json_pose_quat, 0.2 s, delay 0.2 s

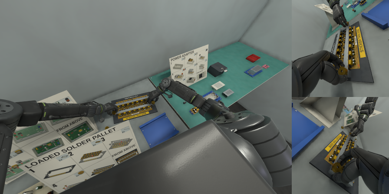R 464 -239 847, 0 0 -100, 13 99 0, 31, tips 12 18 104, 20 61 105, 5 61 105, -8 34 55, -18 32 50. L 494 62 849, 0 0 -100, -44 90 0, 21, tips 12 -21 105, 21 -55 105, 5 -55 105, -8 -36 47, -18 -35 43. Base. Camera 121 -29 1499, 52 -23 -83, -40 -92 0
{"right": {"position": [0.464, -0.239, 0.847], "rotation": [0.002, 0.067, 0.998, 0.002], "gripper": 0.031, "thumb": [0.012, 0.018, 0.104], "index": [0.020, 0.061, 0.105], "middle": [0.005, 0.061, 0.105], "ring": [-0.008, 0.034, 0.055], "little": [-0.018, 0.032, 0.050]}, "left": {"position": [0.494, 0.062, 0.849], "rotation": [0.003, 0.223, -0.975, 0.002], "gripper": 0.021, "thumb": [0.012, -0.021, 0.105], "index": [0.021, -0.055, 0.105], "middle": [0.005, -0.055, 0.105], "ring": [-0.008, -0.036, 0.047], "little": [-0.018, -0.035, 0.043]}, "base": [0.000, 0.000, 0.000]}

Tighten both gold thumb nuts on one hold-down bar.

{"right": {"position": [0.459, -0.238, 0.846], "rotation": [0.001, 0.071, 0.997, 0.002], "gripper": 0.007, "thumb": [0.013, 0.030, 0.102], "index": [0.019, 0.055, 0.104], "middle": [0.005, 0.054, 0.104], "ring": [-0.008, 0.034, 0.053], "little": [-0.017, 0.033, 0.048]}, "left": {"position": [0.493, 0.061, 0.849], "rotation": [0.002, 0.444, -0.896, 0.002], "gripper": 0.029, "thumb": [0.012, -0.016, 0.104], "index": [0.021, -0.060, 0.105], "middle": [0.005, -0.061, 0.105], "ring": [-0.009, -0.035, 0.047]}}
